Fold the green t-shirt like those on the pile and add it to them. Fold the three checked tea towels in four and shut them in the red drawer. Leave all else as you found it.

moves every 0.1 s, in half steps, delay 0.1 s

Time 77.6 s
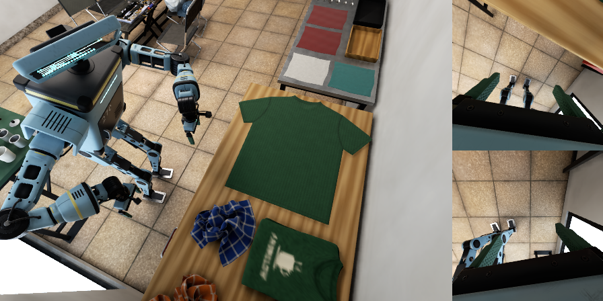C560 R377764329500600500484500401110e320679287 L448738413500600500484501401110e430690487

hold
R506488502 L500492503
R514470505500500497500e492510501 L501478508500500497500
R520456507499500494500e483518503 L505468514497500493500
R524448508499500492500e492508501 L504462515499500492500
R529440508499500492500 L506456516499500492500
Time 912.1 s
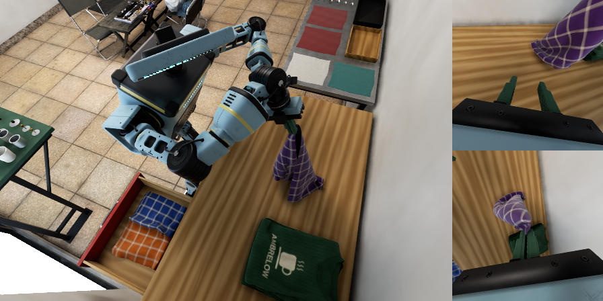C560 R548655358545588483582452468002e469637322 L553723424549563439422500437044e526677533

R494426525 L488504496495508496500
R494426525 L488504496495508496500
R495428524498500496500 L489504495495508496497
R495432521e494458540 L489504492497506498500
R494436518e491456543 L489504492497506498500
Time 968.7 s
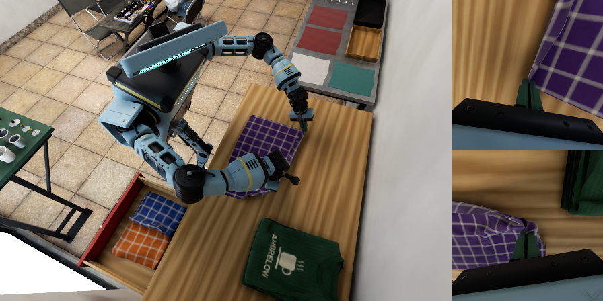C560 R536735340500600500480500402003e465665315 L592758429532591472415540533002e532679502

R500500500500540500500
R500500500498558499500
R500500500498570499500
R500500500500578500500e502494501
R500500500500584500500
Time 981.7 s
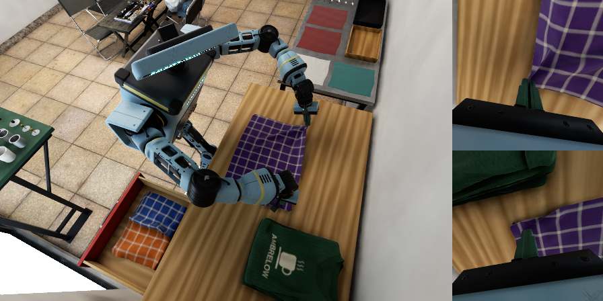C560 R551752327510599496407511536000e475672315 L594749433528592474413536534002e539674508

R510504507502500504511
R518508513503500507522
R521508515501500508500
R521508515501500508528
R518514513503500507500
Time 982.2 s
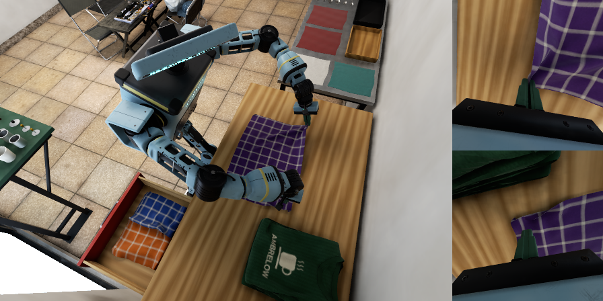C560 R555753330505600498407505536000e479675320 L594749433528592474413536534002e539674508

R516518509502502504533
R516520509502502504500
R513518509502500504500
R508512506
hold
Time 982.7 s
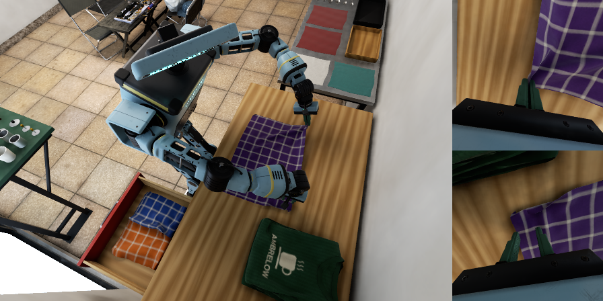C560 R559758333500600500407500537033e485681331 L594749433528592474413536534002e539674508

hold
hold
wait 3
R499500502
hold
hold
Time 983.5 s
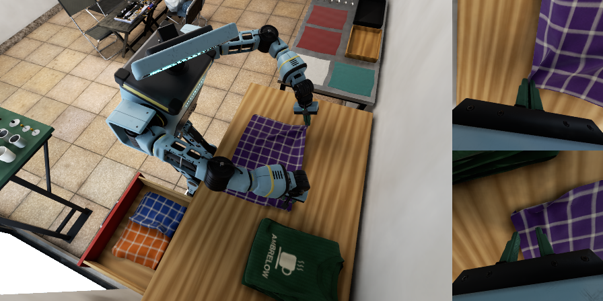C560 R559758333500600500407500537033e485682331 L594749433528592474413536534002e539674508

hold
R500510500
R500520500
R500526500
R500522500
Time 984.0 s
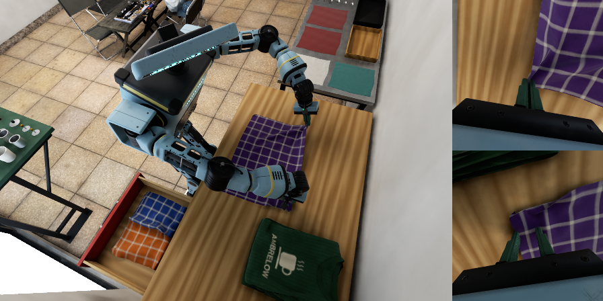C560 R559761333500600500407500537033e485683332 L594749433528592474413536534002e539674508

R500514500
hold
hold
hold
R497508500499500502496
hold
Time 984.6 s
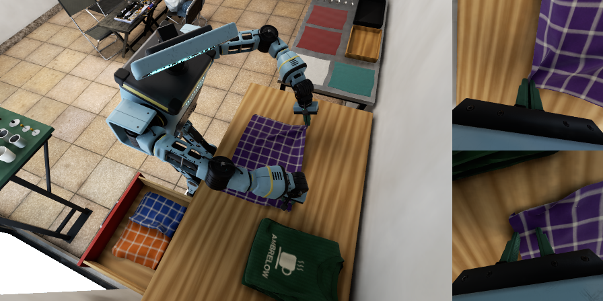C560 R559763332501600500407501537033e486685333 L594749433528592474413536534002e539674508

hold
hold
R499508502502500501496
hold
R497508500
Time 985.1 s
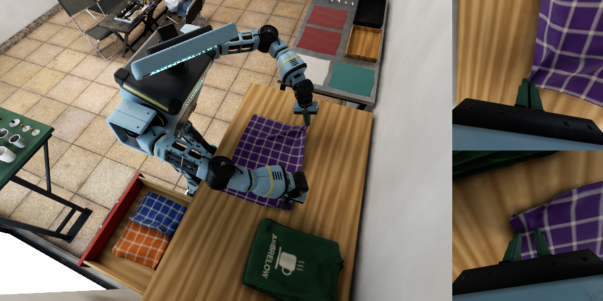C560 R560763333500600500407500537026e486685334 L594749433528592474413536534002e539674508

R497508500500500500496
hold
hold
R497508500502500501495
hold
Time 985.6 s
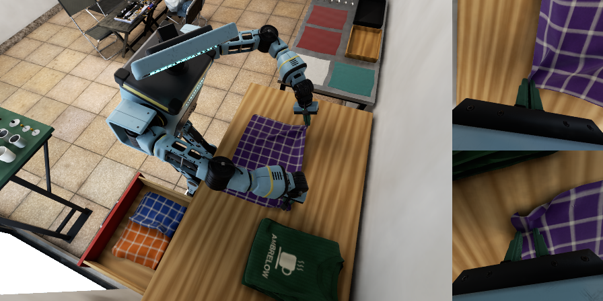C560 R560763333501600500407501537018e486685333 L594749433528592474413536534002e539674508

hold
R496508502499498502496
hold
hold
R496508499502500501496
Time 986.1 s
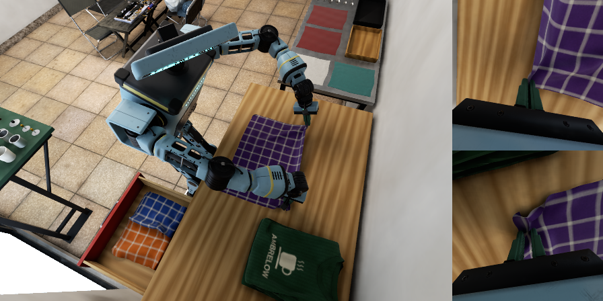C560 R559763333501600500407501537015e486685333 L594749433528592474413536534002e539674508

hold
hold
R497508500499500502497
hold
hold
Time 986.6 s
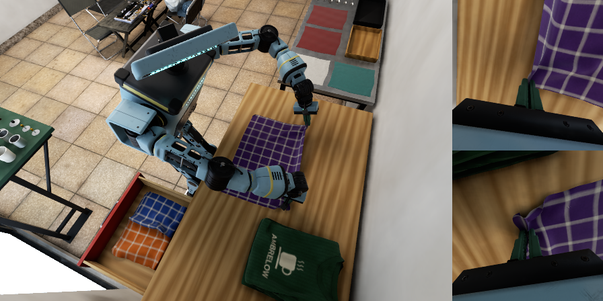C560 R559763333501600500407501537007e485685333 L594749433528592474413536534002e539674508

R497508500502500501497
hold
R496508499499500502504
R494508501499500502495
hold
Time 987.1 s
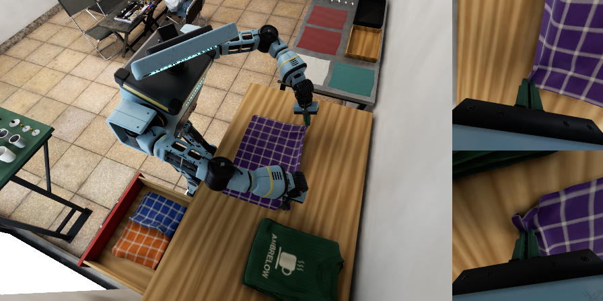C560 R559763333501600500407501537004e485685333 L594749433528592474413536534002e539674508

hold
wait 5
R494494501500500500500 L500498500
R492480501500500497500 L497496500
R493468500498500496500 L496492502
R492466501498500496500e490464473 L493490503
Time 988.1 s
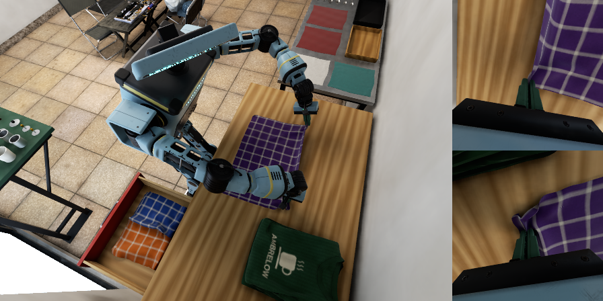C560 R558761333502600500407502537002e484682329 L594749433528592474413536534002e539674509

R485462507499500494500 L486484505502500504500
R477458508497500493500 L480474508504500508500
R474456508496500492500 L476468510504500508500
R470458511497500493500 L473470510504500508500
R468462514497500493500 L469472512504500508500
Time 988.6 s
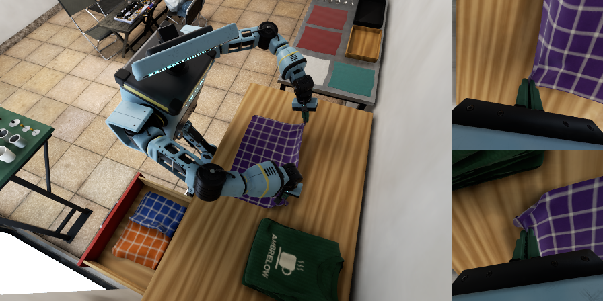C560 R554750335508600497407509537002e478671319 L590743434524594476412532535002e538671511

R465470514499500494500 L466474513501500508500
R463474513499500494500 L465474514501500508500
R463472513498500496500e472466477 L462476515504500508500
R465472514498500496500 L462476515504500508500
R465474514498500496500 L463476513503500507500
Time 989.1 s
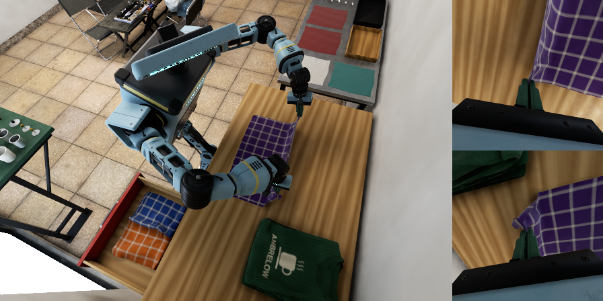C560 R544741339514599495408515536002e470663310 L581736438517596479410524535002e536666517

R461486514498500496500 L459488515
R459494515 L458494517
R459498515500500497500 L458500517
R459498515500500497500 L459502515e488492523
R458498517500500497500e484484491 L458502517
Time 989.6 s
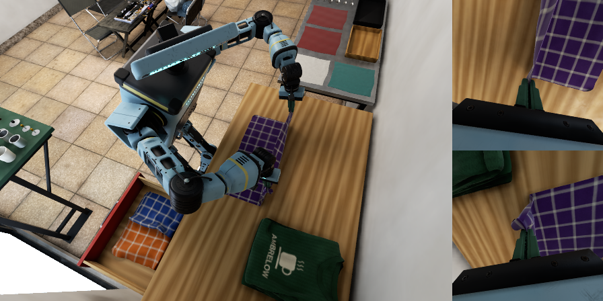C560 R533737343518598493409519536002e463658305 L570732442515597480409522536002e533665524

R459500515e486486492 L458502517
R461506516498500499500 L461508516
R462516515498500499500 L461518516500500500500
R465518514500500497500 L459522515500502497500
R462518515500500497500 L458524517
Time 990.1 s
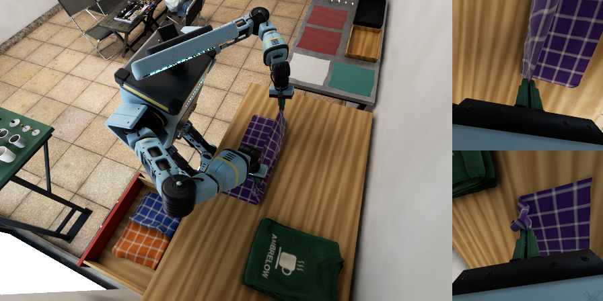C560 R522738347520598492409522536002e459657302 L558734447515597479409522536002e529665531

R461518516500500497500e483534483 L460522518498500499500
R464518516500500497500e474576474 L462520515
R480510508e480566483 L477512508
L492504501500500500500
hold
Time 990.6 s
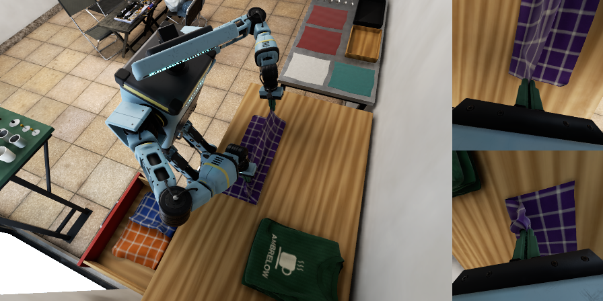C560 R513742351523597491410524536002e454669298 L548739451517596478410524536002e526667536

R499504502
hold
hold
hold
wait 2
R486516505498496496500e487538493 L483520507500500497500
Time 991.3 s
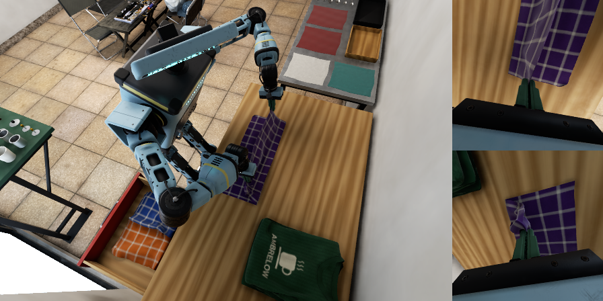C560 R513743351523597491410524536002e454669298 L548739451517596478410524536002e526667536

R470530511497492493500e474570488 L464538516499500494500
R462538512497492490500e468574489 L453546520499500494500
R466534513497492490500e469564492 L454544519498500496500
R473532510497494490500e471556496 L464540516499500494500
R479530509497494490500e474548498 L473536513500498493500
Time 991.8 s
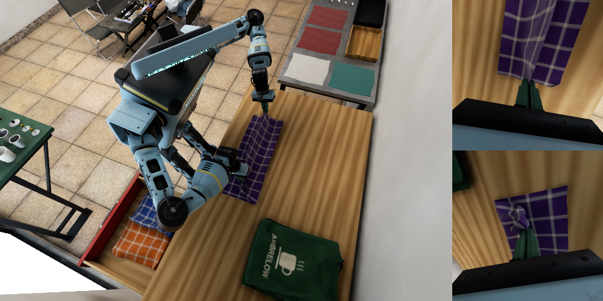C560 R506750353529595491409530530002e448684296 L539748454520595477411527535002e523672540

R480530508497494490500e476544500 L475534511502498494500
R483528507499496492500e477540501 L476532510503500492500e495528504
R486522505497498493500e480532503 L483526507502500494500e492534504
R490518503499500494500e485526504 L489520505501498496500e491532506
R493518503499500494500e486524502 L492518504e492530504
